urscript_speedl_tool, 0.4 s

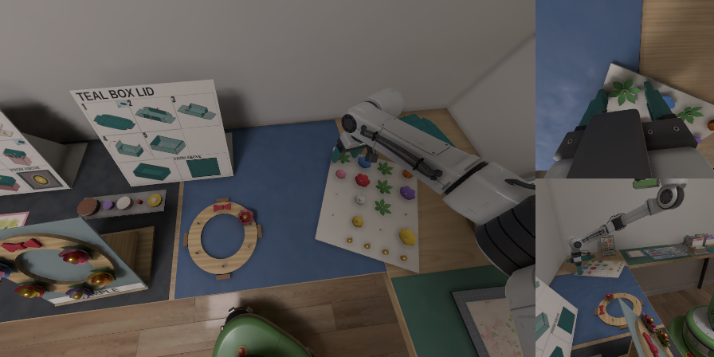R 277 554 339, 0 100 0, 96 0 27, 67. Base. Head 29 66. Camera 575, 0 91 41, 100 0 0

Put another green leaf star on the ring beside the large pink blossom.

speedl(in_tool([0.001, -0.001, -0.001, 0.00, 0.00, 0.00]), a=5)
rq_move(85)
set_base([0.000, 0.000, 0.000])
set_head([0.00, 0.00])
